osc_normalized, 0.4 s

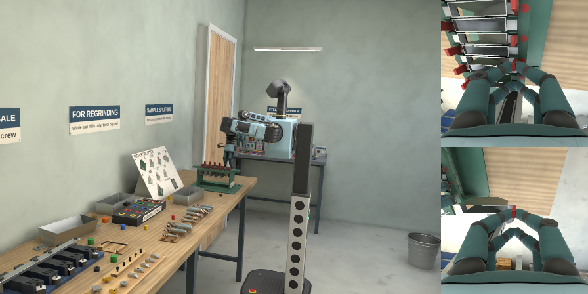R 373 -315 268, 0 12 -99, 2 -99 -12, 0, tips 19 -9 130, 19 7 130, -19 4 131, -19 -5 130. L 400 -89 159, 1 15 -99, -1 -99 -15, 0, tips 19 7 130, 19 -9 131, -19 -4 130, -19 5 130. Base. Camera -249 2293 623, 28 -95 -14, -96 -29 5

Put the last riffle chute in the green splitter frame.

[0.000, 0.000, 0.000, 0.000, 0.000, 0.000, 1.00, 0.000, 0.000, 0.000, 0.000, 0.000, 0.000, 0.000, 0.000, 0.000, 0.000, 0.000, 0.000, 0.003, 0.000, 0.020, 0.000, 0.000, 0.000, 1.00, 0.002, 0.129, 0.072, 0.006, -0.225, 0.191, 0.000, -0.190, 0.150, 0.000, 0.187, 0.143, 0.000, 0.000, 0.000]
